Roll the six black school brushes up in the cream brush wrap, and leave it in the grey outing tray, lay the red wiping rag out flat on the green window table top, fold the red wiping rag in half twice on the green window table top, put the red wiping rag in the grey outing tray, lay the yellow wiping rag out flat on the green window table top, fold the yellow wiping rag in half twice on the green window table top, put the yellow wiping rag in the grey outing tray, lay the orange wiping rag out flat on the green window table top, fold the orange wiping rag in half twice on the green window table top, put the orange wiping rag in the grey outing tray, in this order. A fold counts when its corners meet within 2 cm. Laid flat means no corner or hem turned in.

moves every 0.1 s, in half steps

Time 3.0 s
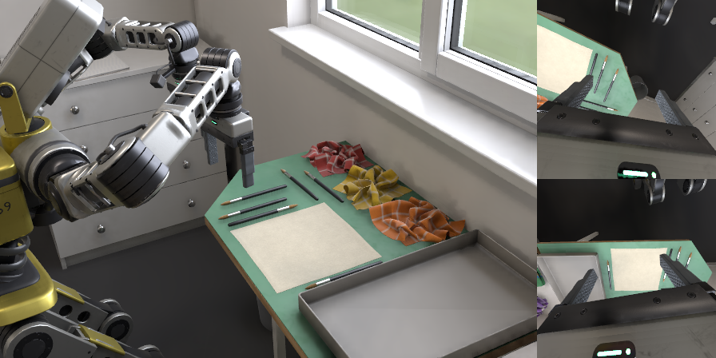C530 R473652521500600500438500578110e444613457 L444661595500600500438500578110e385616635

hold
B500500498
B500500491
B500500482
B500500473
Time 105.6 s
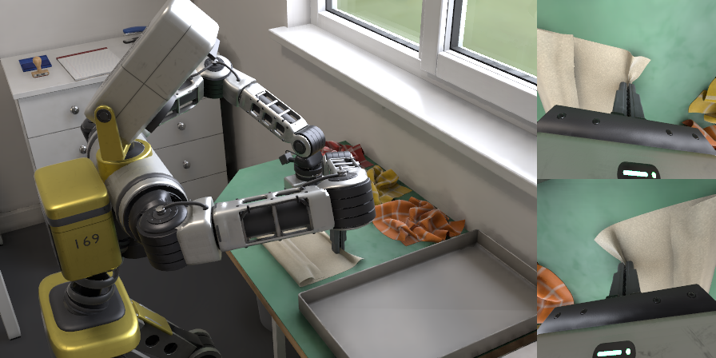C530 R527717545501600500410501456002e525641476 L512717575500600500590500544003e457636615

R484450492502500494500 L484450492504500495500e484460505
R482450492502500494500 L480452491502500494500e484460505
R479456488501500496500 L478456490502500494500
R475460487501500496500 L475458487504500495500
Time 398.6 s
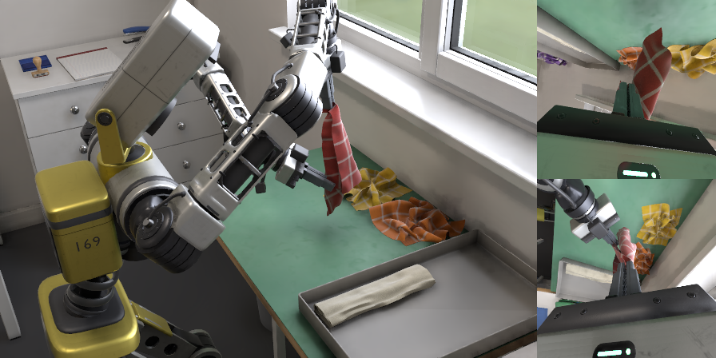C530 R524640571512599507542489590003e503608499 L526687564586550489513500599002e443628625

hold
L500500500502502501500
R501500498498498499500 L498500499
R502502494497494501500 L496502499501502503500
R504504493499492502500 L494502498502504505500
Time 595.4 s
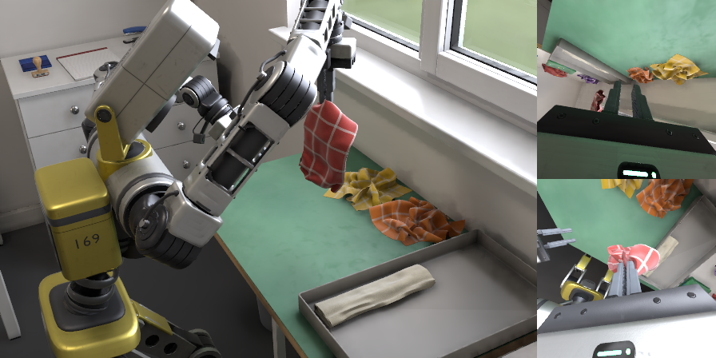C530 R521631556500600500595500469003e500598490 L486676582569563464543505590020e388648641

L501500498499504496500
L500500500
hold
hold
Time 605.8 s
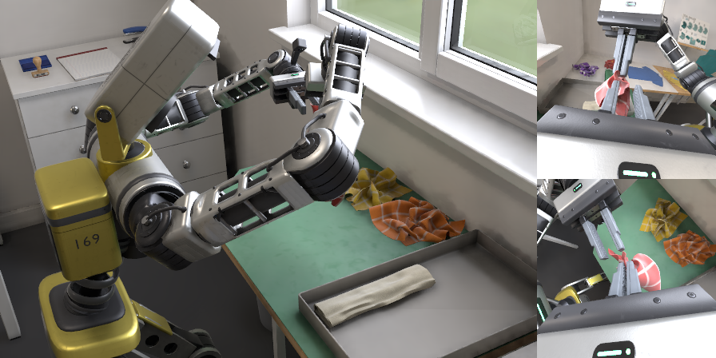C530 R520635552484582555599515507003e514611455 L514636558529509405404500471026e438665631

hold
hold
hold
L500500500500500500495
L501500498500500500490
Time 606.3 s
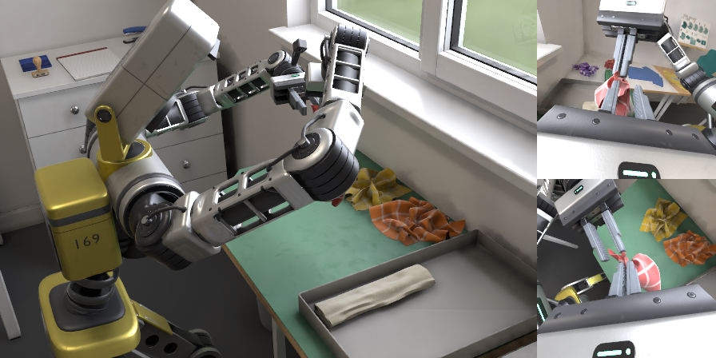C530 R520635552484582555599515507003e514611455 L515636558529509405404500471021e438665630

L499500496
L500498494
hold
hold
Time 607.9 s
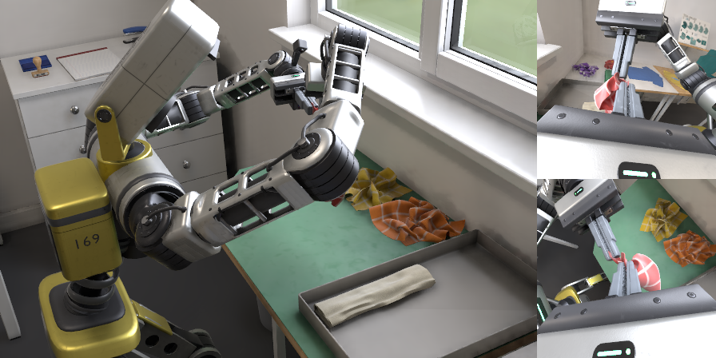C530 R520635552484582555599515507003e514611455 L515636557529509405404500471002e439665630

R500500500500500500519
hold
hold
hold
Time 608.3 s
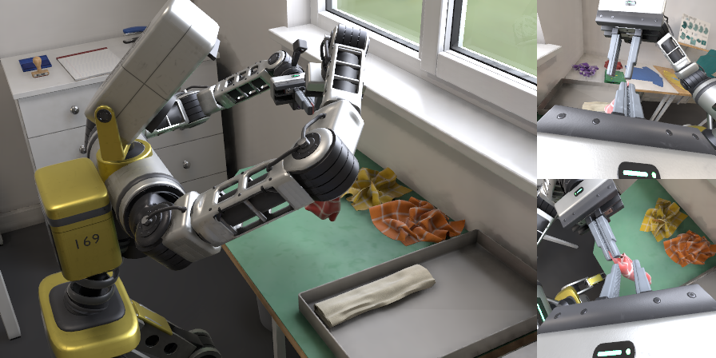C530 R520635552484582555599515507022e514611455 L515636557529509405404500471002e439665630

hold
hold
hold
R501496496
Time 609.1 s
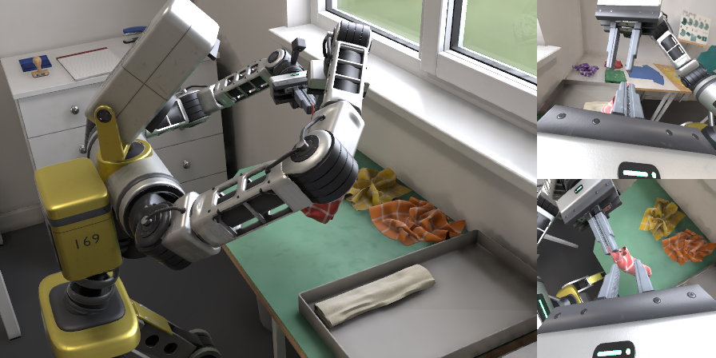C530 R521632549484582555599515507026e513611453 L514635557528510405404504472002e439664630

R510476476500500500504 L494494511513502487500
R510480478 L494492513516502484500
R506482481 L493492514519504481500
R503490486502498501500 L490490516522506478500
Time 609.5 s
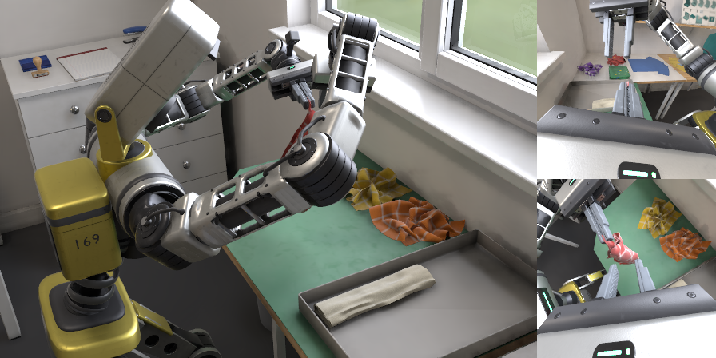C530 R523627544484582555599515507030e512611451 L513634560528518406405518475002e439661631

R501500492503496499500 L490490518525506475500
R501510496504496499500 L489490520526508473500
R498512499504496499500 L487488519526510473500
R498512499504496499500 L487488519528512474500
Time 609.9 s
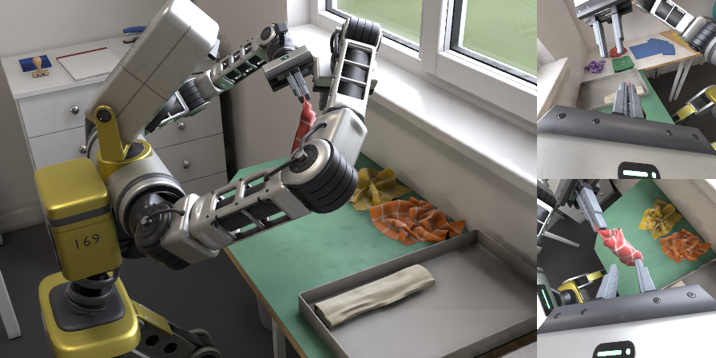C530 R523628543483581557599514510030e513613449 L510631564527530409409539486002e439656632

R499512497504496499500 L488486521528512474500
R499514497504496499500 L488486521528514474500
R499516497504496499500 L487488521527514476500e500468500
R496516499504496499500 L487486521525516475500e500468500
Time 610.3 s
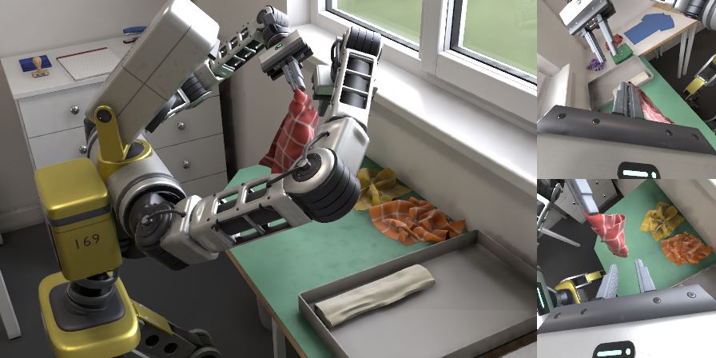C530 R523631543482579559598513514030e514615446 L508629569526544414418557505002e440650631

R496518499506496500500 L488486523525516475500
R496518499506496500500 L488488521527518476500
R496518499504496499500 L487488521527518477500
R496518499504496499500 L487488519527520477500
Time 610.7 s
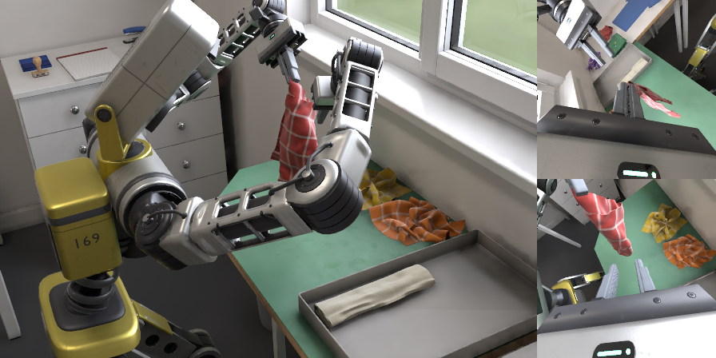C530 R522635542480576561598512517030e514618444 L505626573524556420431568527002e440644631

R496520499504496499500 L489488520527522477500
R496520499504496499500 L490488518526522479500
R494522500504496499500 L490488518526522479500
R493522502504496499500 L490490518525524481500
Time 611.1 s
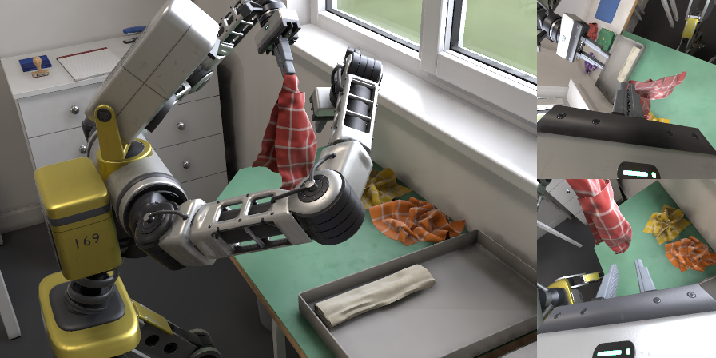C530 R521639542478574563597511520030e515621441 L502623577521567429449570550002e442638629

R495522502504496499500 L490492516525524481500
R495522502504496499500 L492494512525526481500e501468492
R492522504504496499500e499508491 L492492510525526483500e494462492
R492522504504496499500 L495494509524526485500e494460492
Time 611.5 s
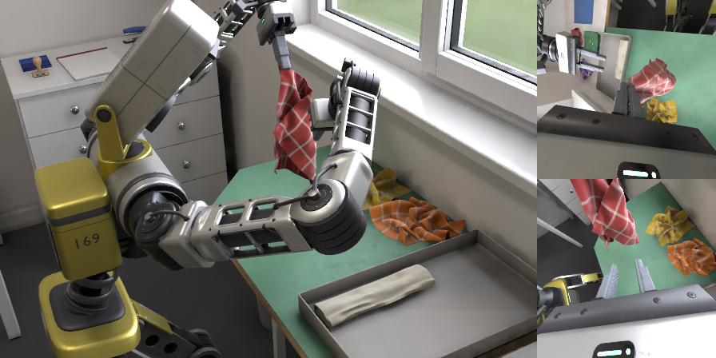C530 R520644543477572565597510523030e515624440 L501622580518577438469564570002e442632627

R492522504504496499500 L497496508524528485500e492460491
R494522504506496500500 L498498506524528485500e491458490
R492524506506496500503 L497498501524530485500e487458489
R492522506504496499500 L499498502523530487500
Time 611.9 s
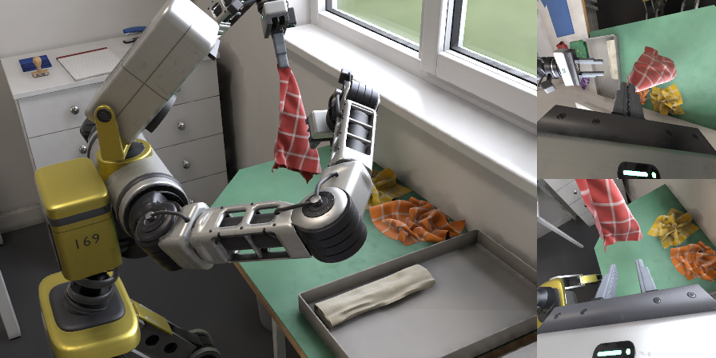C530 R518649544475570567596509527033e516627438 L500621581515585449492552585002e441623625

R492522506504496499500 L500498500523530489500e497466484
R494522506504496499500 L500502500522530491500e493462483
R493520508504496499500 L500500500522532491500e494462481
R491520508504496499500 L500500500522532491500e498468480
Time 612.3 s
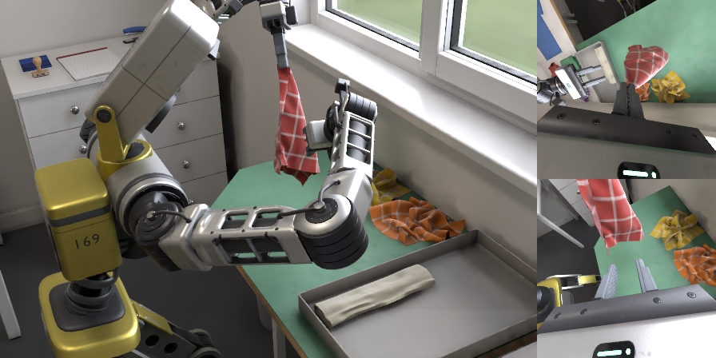C530 R516654545473568569595507530033e516629438 L500621581511591461516537591002e440616621

R491518508504496499500 L500500500522532493500e496466480
R493520508504496499500 L500500500522534493500e495464477
R493518508504496499500 L500498500521534494500e495466477
R493518508504496499500 L500500500520534496500e500470477
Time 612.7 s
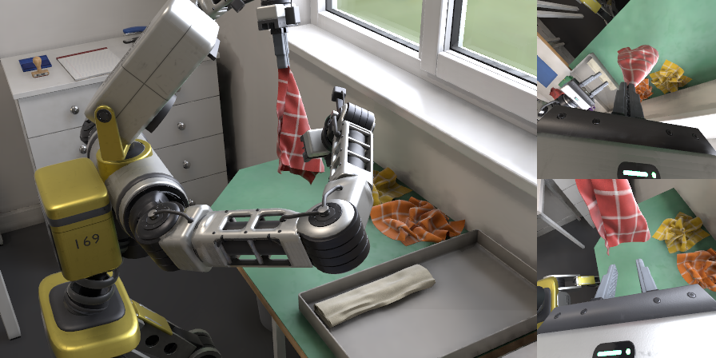C530 R515658547472566570594506533033e517631438 L500621581508596473540522589002e439608616

R493516508506498500500 L500500500520534496500e500474475
R493516508506498500500 L500500500520534498500e500476475
R492516506504496499500 L500500500520534498500e499472472
R494514506504496499500 L500500500519532500500
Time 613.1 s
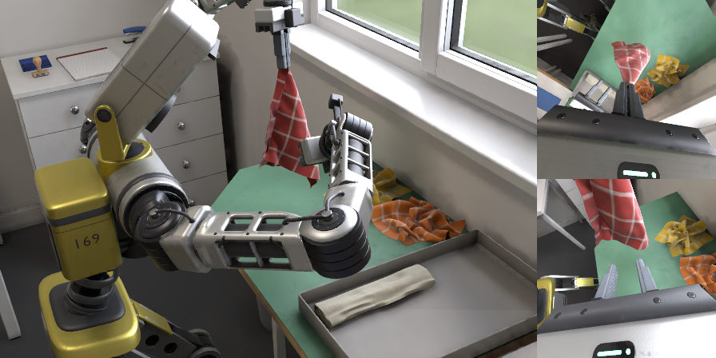C530 R513661549470563572593504535033e518634438 L500621581504599486562509578002e439603611

R493514508504496499500 L500500500516528501500e501482477
R493512508504496499500 L500500500512524502500e499480478
R494510506505496498500 L500498500510520501500
R494510506504496499500 L500500500510518501500e501490485
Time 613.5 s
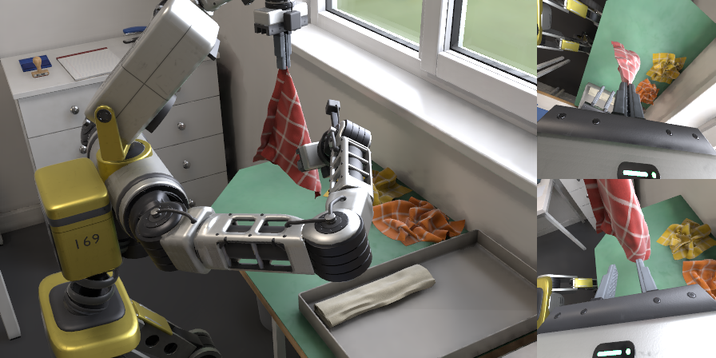C530 R512664550469561573592502538033e518636439 L500621581501600495575502566002e439599607

R496510505504496499500 L500500500508514501500
R496508505504496499500 L500500500504510499500
R496508505506496500500 L500500500502506501500e500494494
R496506505 L500500500502504501500
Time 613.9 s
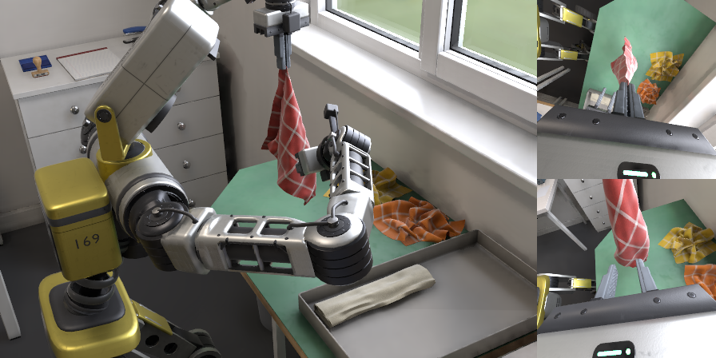C530 R511666551466558574591501541033e519638439 L500621582500600499580500560002e439598605

hold
R500500500 L500500500
hold
hold
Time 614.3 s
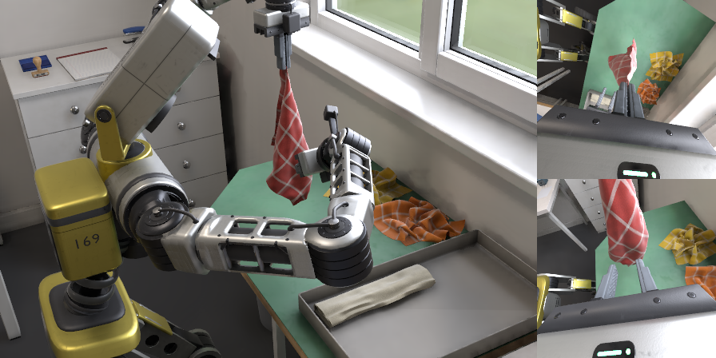C530 R511666552466557574591500541033e519638439 L500621581500600500580500559002e439598605

hold
hold
hold
hold
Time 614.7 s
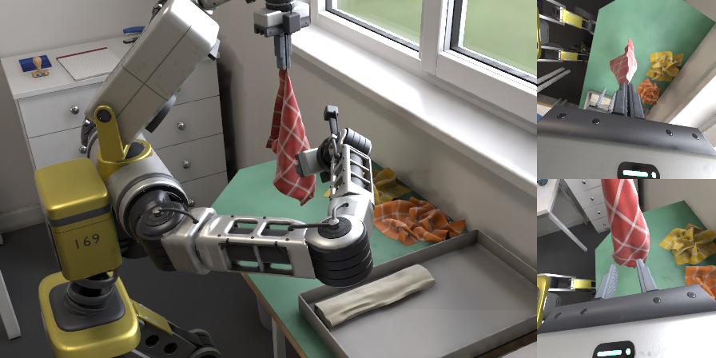C530 R511666552466557574591500541033e519638439 L500621581500600500580500559002e439598605

hold
hold
hold
hold
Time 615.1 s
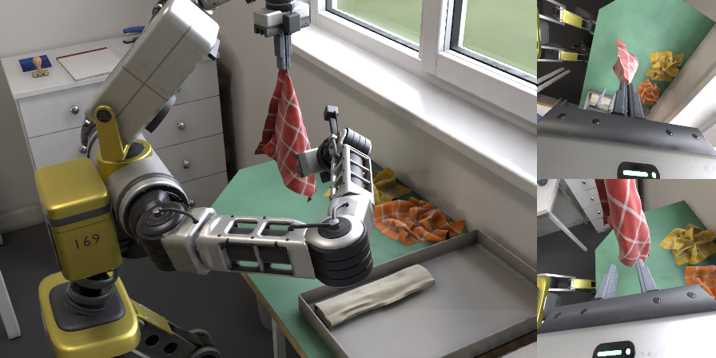C530 R511666552466557574591500541033e519638439 L500621581500600500580500560002e439598605

hold
hold
hold
hold
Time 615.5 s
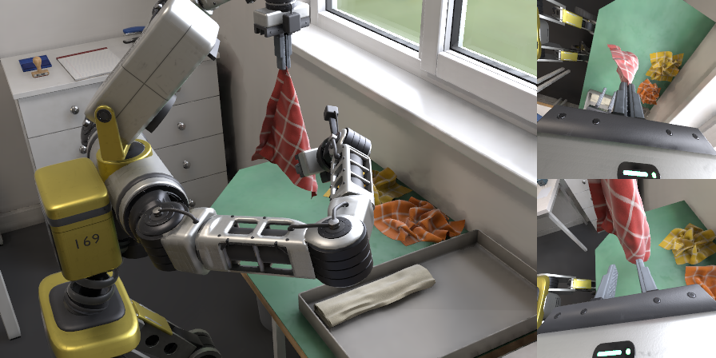C530 R511666552466557574591500541033e519638439 L500621581500600500580500560002e439598605

hold
hold
hold
hold
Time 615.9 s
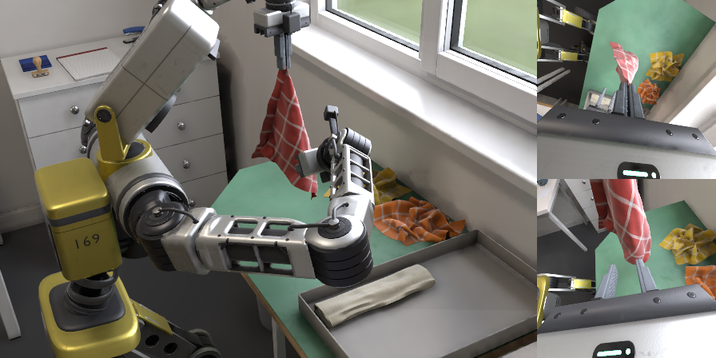C530 R511666552466557574591500541033e519638439 L500621581500600500580500560002e439598605

hold
hold
hold
hold
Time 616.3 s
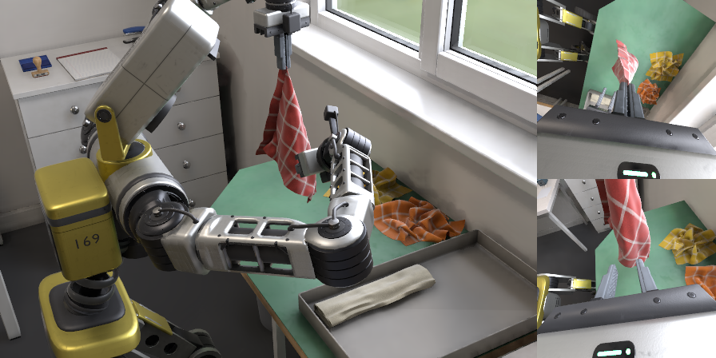C530 R511666552466557574591500541033e519638439 L500621581500600500580500560002e439598605

hold
hold
hold
hold
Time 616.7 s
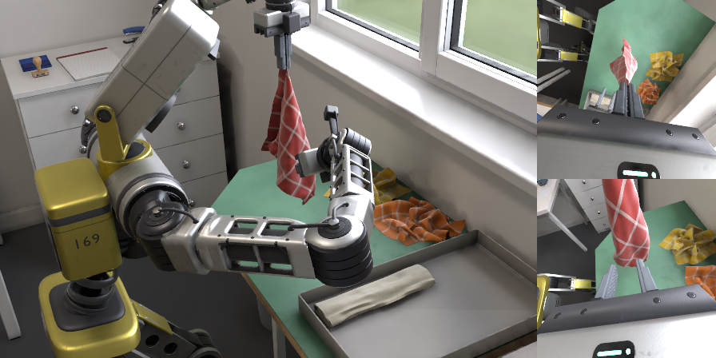C530 R511666552466557574591500541033e519638439 L500621581500600500580500560002e439598605

hold
hold
hold
hold
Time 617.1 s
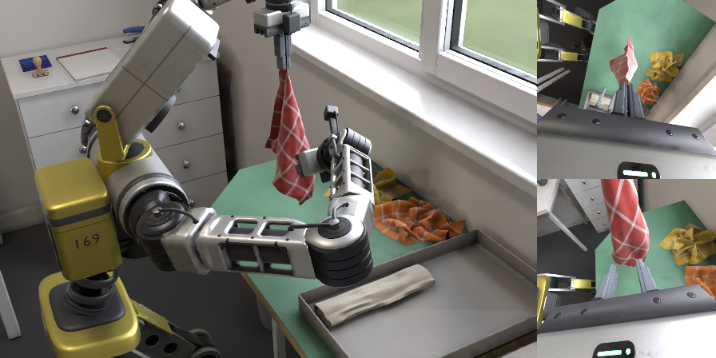C530 R511666552466557574591500541033e519638439 L500621581500600500580500560002e439598605

hold
L500500500500498500500
L500500500500496500500
L500500500497492501500
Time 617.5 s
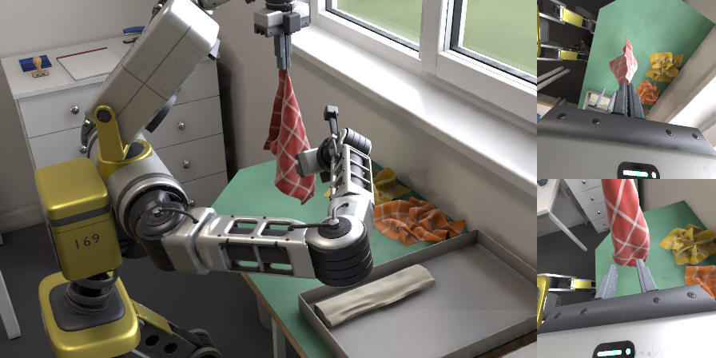C530 R511666552466557574591500541033e519638439 L500621581500600500579500561002e439598605

L499500502496488501500
L499500502496482499500
L499500502494478498500
L497500501494472500500
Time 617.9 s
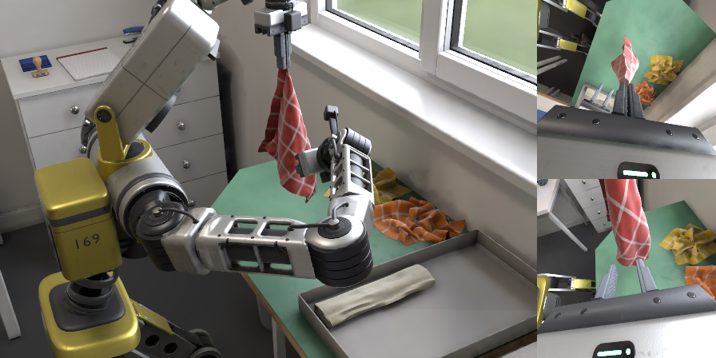C530 R511666552466557574591500541033e519638439 L500621582501600496570502572002e439598606

L499500502491468501500
L499500502491466501500
L499500504489464501500e487496506
L499500504489462501500
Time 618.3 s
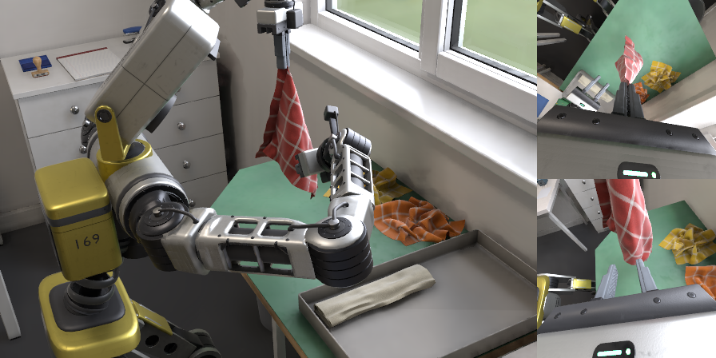C530 R511666552466557574591500541033e519638439 L500621582502599489549508587002e437598607

L497498503490462503500
L499500502490462505500
L499500504490462505500
L499500504490462505500
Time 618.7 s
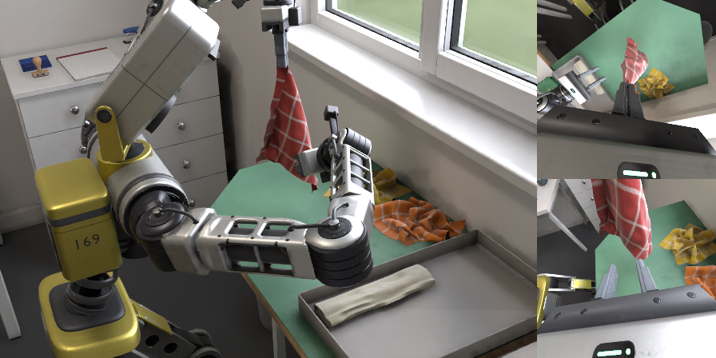C530 R511666552466557575591500541033e519638439 L499621583503598483522516596002e435598609

L497500503490462505500
L499500504488462504500e486496510
L499500504487462506500
L499500504489462507500
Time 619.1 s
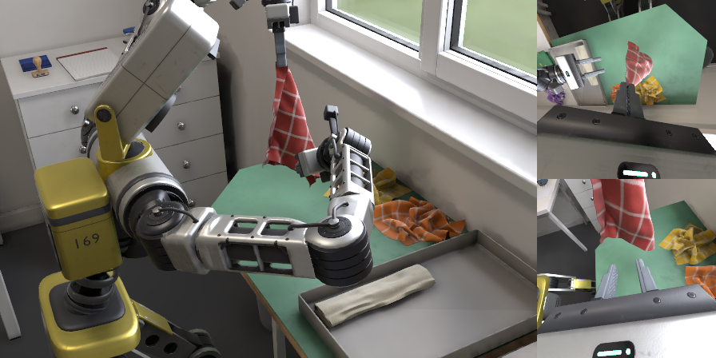C530 R511666552466557574591500541033e519638439 L499621584505597476494525597002e433598611

L497500503489462507500
R500502500 L497500503489464509500
R500502500502500501500 L498500506489464509500
R500502500 L498500506488464511500
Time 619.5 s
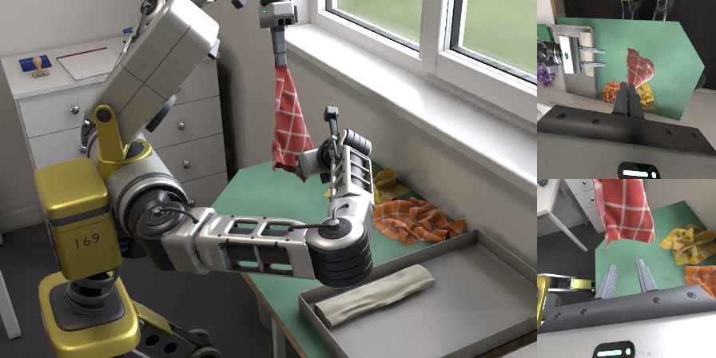C530 R511666552466557575591500541033e519638439 L498621585506595469466531589002e431599613

R498502499504500501500 L499500504488464511500e489496502
R498504499 L499500504488464511500
R500504500504502501500 L499498504488464511500
R500504500504502501500 L496500505489464513500
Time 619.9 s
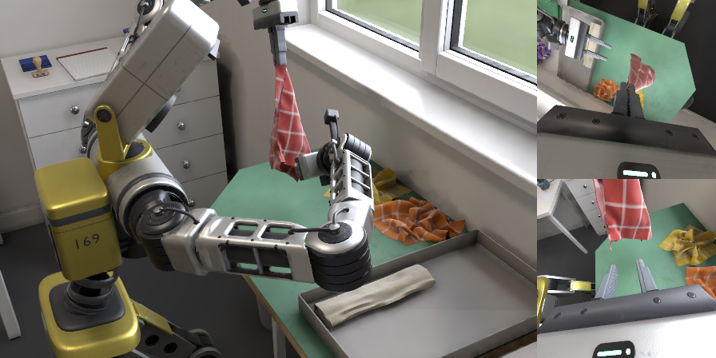C530 R510667552466555577591500540033e519640438 L498621586508592463442534574002e428598614

R498506499504502501500 L497500503489464513500
R498506499504502501500 L499500504487464513500e495512515
R498506499504502501500 L499500504487466513500
R500506500506502502500 L498500506487466514500e499516516
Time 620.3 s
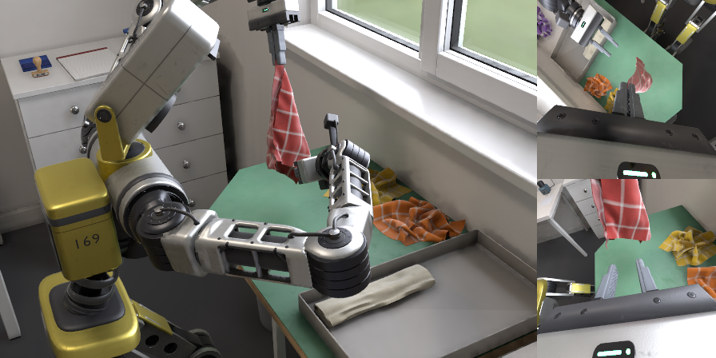C530 R510668551467552579592500539033e518641437 L498621586509590457422533553002e427600617

R501504498506502502500 L497500501488466517500
R498506499506502502500 L499500504486466516500e499514516
R498506499 L499500504486466516500e498518518
R498506499504502501500 L499500504488466517500
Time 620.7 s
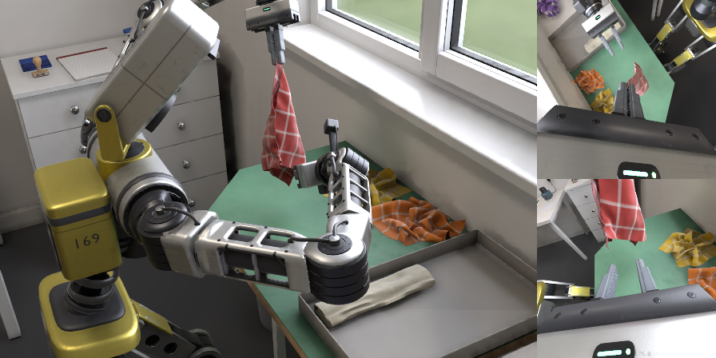C530 R510670551467549581592499538033e518643435 L497621587510586450408527528002e426603620

R500506500506502502500 L499500504488466517500e497514514
R500506500506502502500 L497498501487468519500
R500506500504502501500 L499500504485468518500
R498504499503502503500 L499500502488470517500e498516512
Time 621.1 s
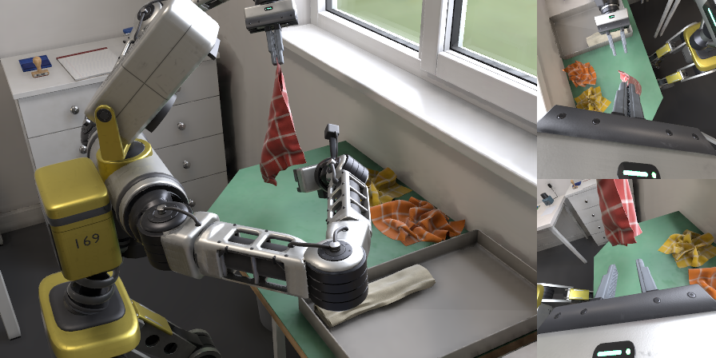C530 R510671551468545583593499536033e518645434 L497621588512583445401515502002e425606622

R498504499503500503500 L499500502488472517500
R500504500504500501500 L499502502490476516500
R500504500504502501500 L499500502491480514500e501514511
R498504499504502501500 L497498501492484510500
